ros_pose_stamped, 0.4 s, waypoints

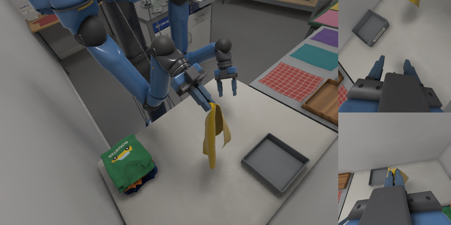R 549 -91 415, 86 0 -50, 0 -100 1, 8. L 433 172 180, 53 -37 -77, -81 -49 -33, 55. Base. Camera 760 -329 796, -56 28 -78, 61 77 -16
right_pose: {position: {x: 0.5493, y: -0.0909, z: 0.4148}, orientation: {x: 0.867, y: 0.004, z: 0.498, w: 0.002}}
right_gripper: {position: 0.0078}
left_pose: {position: {x: 0.4332, y: 0.1721, z: 0.1801}, orientation: {x: 0.791, y: -0.507, z: 0.342, w: 0.013}}
left_gripper: {position: 0.0551}
base: {forward: 0.0000, left: 0.0000, turn_left: 0.000}

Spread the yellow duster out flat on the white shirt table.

right_pose: {position: {x: 0.5496, y: -0.0910, z: 0.4143}, orientation: {x: 0.867, y: 0.003, z: 0.498, w: 0.001}}
right_gripper: {position: 0.0064}
left_pose: {position: {x: 0.4331, y: 0.1721, z: 0.1801}, orientation: {x: 0.791, y: -0.507, z: 0.342, w: 0.013}}
base: {forward: 0.0001, left: 0.0001, turn_left: 0.000}
